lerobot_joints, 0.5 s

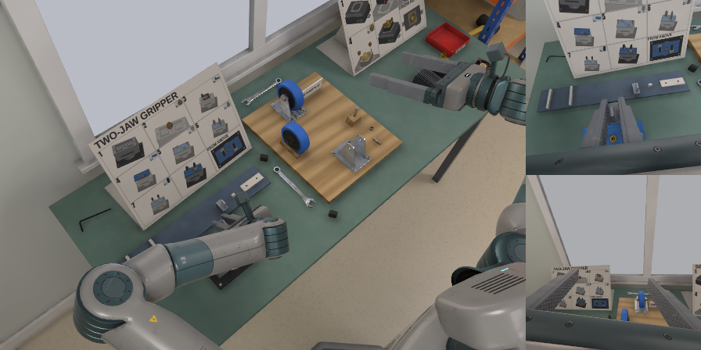R joints 83 78 -28 144 74 -81 -111, 500 -342 516, 94 17 -30, 10 -96 -24, 128. L joints 103 21 -112 128 -132 83 115, 600 50 153, 66 -1 -75, -1 -100 0, 18. Torso joints 657. Base. Camera 173 350 1212, 37 -38 -85, -66 -75 4
{"right_j1.pos": 82.6, "right_j2.pos": 77.8, "right_j3.pos": -28.5, "right_j4.pos": 144.1, "right_j5.pos": 73.8, "right_j6.pos": -81.1, "right_j7.pos": -110.7, "right_grip.pos": 100, "left_j1.pos": 102.8, "left_j2.pos": 21.0, "left_j3.pos": -112.4, "left_j4.pos": 127.6, "left_j5.pos": -131.5, "left_j6.pos": 82.8, "left_j7.pos": 114.7, "left_grip.pos": 14, "t1.pos": 656.9, "forward.pos": 0.0, "left.pos": 0.0, "turn_left.pos": 0.0}

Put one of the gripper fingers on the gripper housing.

{"right_j1.pos": 82.5, "right_j2.pos": 78.0, "right_j3.pos": -28.5, "right_j4.pos": 144.1, "right_j5.pos": 73.7, "right_j6.pos": -80.9, "right_j7.pos": -110.7, "right_grip.pos": 100, "left_j1.pos": 103.3, "left_j2.pos": 25.7, "left_j3.pos": -113.8, "left_j4.pos": 135.1, "left_j5.pos": -132.7, "left_j6.pos": 84.8, "left_j7.pos": 116.6, "left_grip.pos": 0, "t1.pos": 657.5, "forward.pos": 0.0, "left.pos": 0.0, "turn_left.pos": 0.0}
